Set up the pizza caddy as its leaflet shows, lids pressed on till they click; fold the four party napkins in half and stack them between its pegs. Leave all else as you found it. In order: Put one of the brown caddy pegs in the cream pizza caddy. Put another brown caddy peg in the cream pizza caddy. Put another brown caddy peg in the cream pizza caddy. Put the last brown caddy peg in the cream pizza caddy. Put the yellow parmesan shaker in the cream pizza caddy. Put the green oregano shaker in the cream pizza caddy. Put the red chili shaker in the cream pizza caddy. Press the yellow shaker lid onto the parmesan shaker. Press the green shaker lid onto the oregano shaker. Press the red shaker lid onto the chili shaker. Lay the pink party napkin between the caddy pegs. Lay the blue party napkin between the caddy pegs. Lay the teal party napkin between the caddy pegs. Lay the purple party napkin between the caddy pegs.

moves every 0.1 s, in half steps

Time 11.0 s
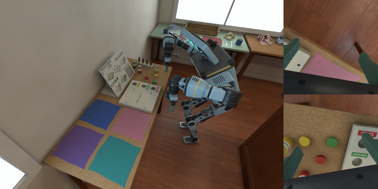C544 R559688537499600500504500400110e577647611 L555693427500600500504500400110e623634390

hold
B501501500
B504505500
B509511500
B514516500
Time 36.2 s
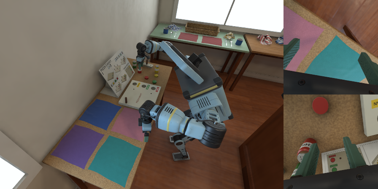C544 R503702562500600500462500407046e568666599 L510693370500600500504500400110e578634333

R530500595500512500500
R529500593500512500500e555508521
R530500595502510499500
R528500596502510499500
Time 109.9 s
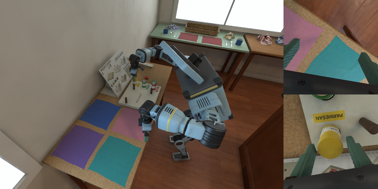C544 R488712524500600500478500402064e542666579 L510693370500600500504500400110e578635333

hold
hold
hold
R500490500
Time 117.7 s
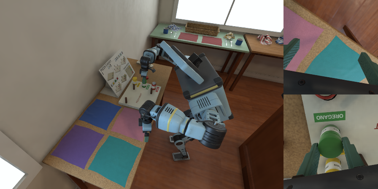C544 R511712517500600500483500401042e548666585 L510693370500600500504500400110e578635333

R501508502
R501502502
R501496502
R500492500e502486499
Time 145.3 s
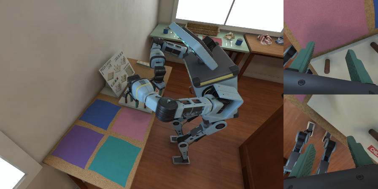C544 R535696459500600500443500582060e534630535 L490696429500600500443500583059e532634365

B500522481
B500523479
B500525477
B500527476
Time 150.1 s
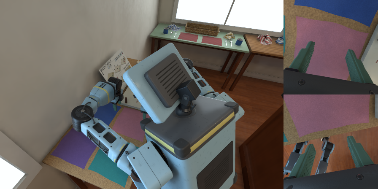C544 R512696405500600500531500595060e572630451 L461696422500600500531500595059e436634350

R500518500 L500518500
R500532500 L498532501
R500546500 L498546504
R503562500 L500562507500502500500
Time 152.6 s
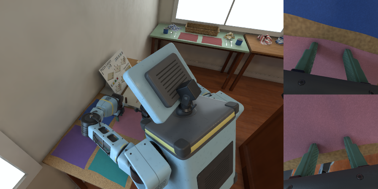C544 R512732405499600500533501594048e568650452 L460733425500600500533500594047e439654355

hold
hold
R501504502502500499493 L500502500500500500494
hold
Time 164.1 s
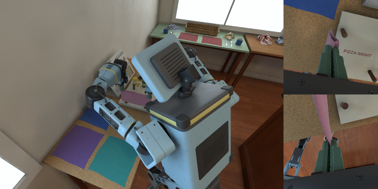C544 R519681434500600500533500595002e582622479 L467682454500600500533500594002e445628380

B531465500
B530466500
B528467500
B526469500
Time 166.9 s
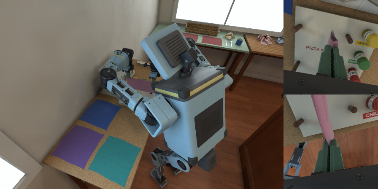C544 R527681471500600500533500594002e590622516 L476682490500600500533500594002e453628417

hold
hold
hold
R501504504 L500504503
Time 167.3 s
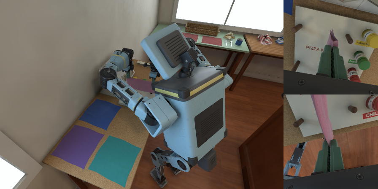C544 R527681471500600500533500594002e590622516 L476682490500600500533500594002e453628417

R503510508502500499500 L502510506502500499500
R504518512503500498500 L504516512504500499500
R504522519506500498500 L503522518504498499500
R506528525506498498500 L504528522506498498500
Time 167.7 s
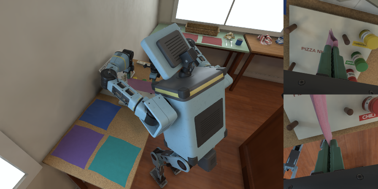C544 R528685474501600503532497595002e590623516 L476686493501600503532497595002e454630418

R507536527508498497500 L506534525508498497500
R506542525510500497500 L505542524509500496500
R505544521512500496500 L503546518512500496500
R503544510512498496500 L500544507514498495500
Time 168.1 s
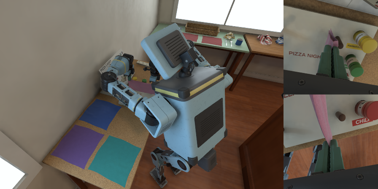C544 R529694479504599510532489594002e590627517 L477696498504599510532489594002e453636419

R500540500514500495500 L499540498514500495500e479518475
R496534488514500495500 L497534490515500497500
R494530482514500495500 L494530482515500497500
R493528478512500496500 L492528476512500496500
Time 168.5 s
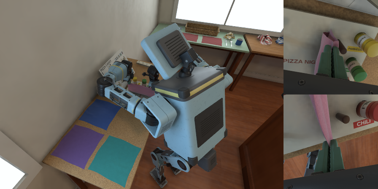C544 R528702476507598520531478593002e582629514 L476703495507598521531478592002e448641413

R491524474512500496500 L491524474511500494500
R491522474512500496500 L491522474511500494500
R490520473512500496500 L490522473512500496500
R491522472512500496500e452502466 L491522472512500496500
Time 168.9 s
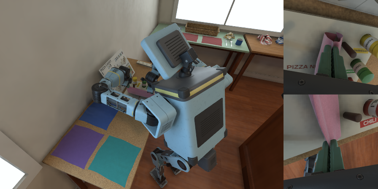C544 R526707470510595529530469590002e572630508 L474708489510595529530469590002e443644403

R490522473512500496500e456504468 L490522473511500494500
R489520476510498497500e462504469 L489522476509500496500
R493522478510500497500 L492524476508500497500
R495522479508500497500 L493522480509500498500
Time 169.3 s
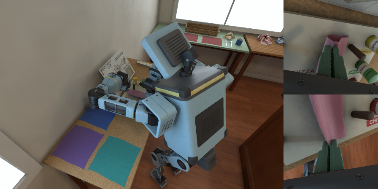C544 R524711465512593536530462588002e563631501 L473712484512593536529462588002e439647394

R496526481506500498500 L495528479506500498500
R493522483506500498500 L493520483508500497500
R494522482506500498500 L494522482506500498500
R494522482506500498500 L494522482506500498500
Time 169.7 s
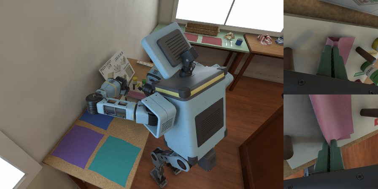C544 R523717461514590541529457586002e558635496 L471718480513590541529457586002e438651388

R494522485506500498500 L494522482506500498500
R494522485506498498500 L494522485506500498500
R494520485506500498500 L494520485506500498500
R496516488504500499500 L496516488
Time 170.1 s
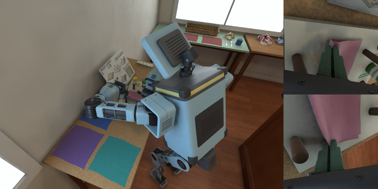C544 R522722457515588544528453584002e553638490 L470723476515588545528453584002e437654382

R497510490503500500500e492522496 L498510491503500498500
Re496516501 L499506496502500499500e498504497
hold
hold
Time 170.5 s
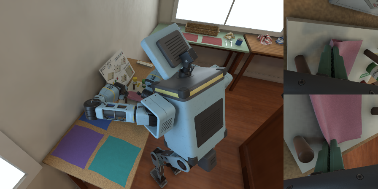C544 R521722456515588545528452583002e552641490 L470723475515588546528452583002e436654381

R502504499
hold
hold
R503498500500500500522 L498498501500500500522
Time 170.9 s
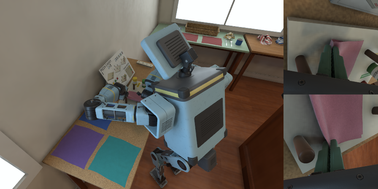C544 R522722456515588545528452583002e552641490 L470724475515588545528452583004e436655381

R506496498 L494496502
L494496502
R503498500 L496498501
R503498500
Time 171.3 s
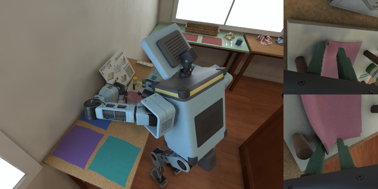C544 R522722456515588545528452583024e552641490 L469723475515588545528452583024e436654381

hold
hold
hold
R499494496 L496494498
R501488492 L494486495
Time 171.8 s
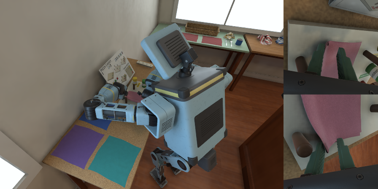C544 R523721455515588545528452583024e552640490 L468722475515588546528452583024e436654380

R500480487 L491480492
R501476484e499500498 L492476489
R503472483499500498500e501502502 L489470488498500501500
R501470484496500501507 L489468488494500502507
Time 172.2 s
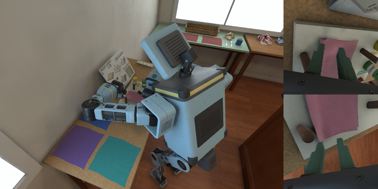C544 R523715452515588544528453584024e552640490 L466716473515588545528453584024e435652377

R499470488488500504500 L493470490488500504500
R498472491482500506510 L495472494482500506516
R498472494476500508500 L498470497476500508500
R498470494473500510508 L498466494473500510524
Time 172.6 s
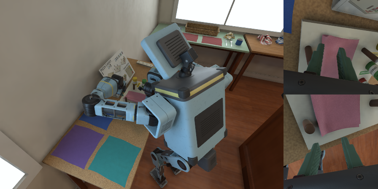C544 R523708450510595531530468590046e557637495 L465709471510595531530467590033e436646381

R498468491473500510500 L498464494473500510500
R498466491472500509507 L498464494473500510515
R497470492473500507500 L497466492474500509500
R498474494478500507504 L498468494476500508503
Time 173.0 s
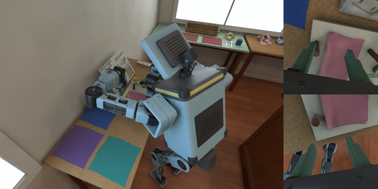C544 R522701449504599511531489594059e565637504 L464702470504599512531488594058e438640390

R498478497482500506500 L499474496480500507500e513470530
R498482497485500506500 L499480496485500506500
R499486496490500503500 L498488497488500504500
R500492497494500502500 L499492498
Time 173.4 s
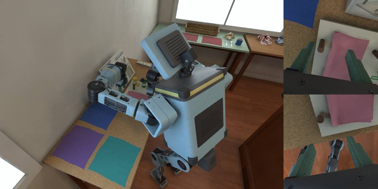C544 R522698448500600501531499595058e570638508 L464698469500600501532499595058e440635396

R499496498 L499496498497500500500
L500498500498500501503
hold
L500500500500500500500
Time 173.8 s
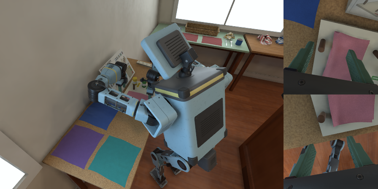C544 R522697448500600500531500595058e570638508 L464697469500600500532500595061e441635396

hold
hold
B500501503
B502502512
B504503525
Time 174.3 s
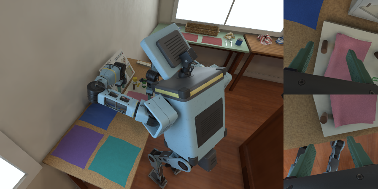C544 R520697446500600500529500596058e568638508 L462697466500600500529500596061e440635394

B505505538
B507507549
B508509558
B509510565
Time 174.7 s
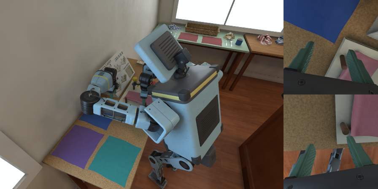C544 R508697437500600500513500599058e547638506 L447697447500600500514500599061e437635375

B510510571
B510510574
B510510574
B510510571
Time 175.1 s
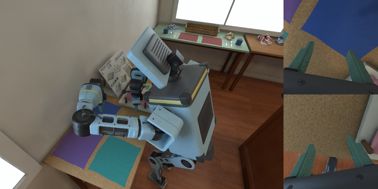C544 R494697423500600500493500600058e516638497 L433697421500600500494500600061e439635344

B509510566
B508509560
B507507551
B506506540
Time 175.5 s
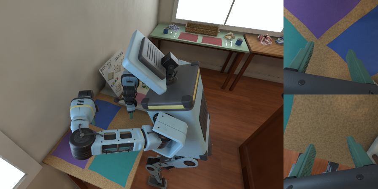C544 R484697406500600500473500596058e493638484 L425697391500600500474500597061e445635320

B504504529
B502502516
hold
R501500502
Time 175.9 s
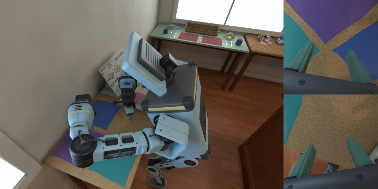C544 R483697402500600500469500595058e486638479 L424697385500600500470500595061e447635312

hold
hold
hold
R496500508500498500500
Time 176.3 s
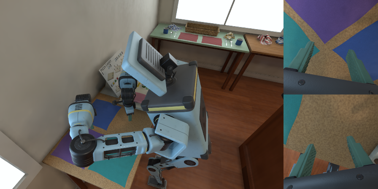C544 R483697402500600500469500595058e486638479 L424697385500600500470500595061e447635313

R490500517500494500500 L498500504500498500500
R481502531500490500500 L493502508500492500500
R472504543500486500500 L490504513500486500500
R463504557499482498500 L486504518500478500500
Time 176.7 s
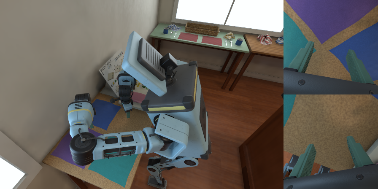C544 R478698410500600500461500592058e488639485 L422698387500600500462500593061e447635314

R455504568499476498500 L484504522500472500500
R449504575500472500500 L483506525500470500500
R444504579500470500500 L483506527500470500500
R441504578500468500500 L484504529500468500500
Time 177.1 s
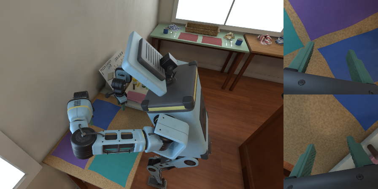C544 R467699425500600500445500583058e494641497 L419699392500600500445500583061e445636321

R440504577500466500500 L487504529500468500500e497496530
R439504575500466500500 L488504531501468502500
R437506574500468500500 L488504534501468502500
R436506572501468502500 L489506536500466500500
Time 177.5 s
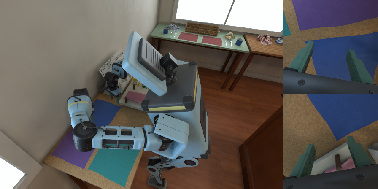C544 R452700443501600500424501565058e498643504 L415700400500600500423500564061e444636328

R433504571501466502500 L491504539500466500500
R435504568501466502500 L494504539500468500500
R441504561498470501500 L493504538500470500500
R450502550498474501500 L494504532500476500500
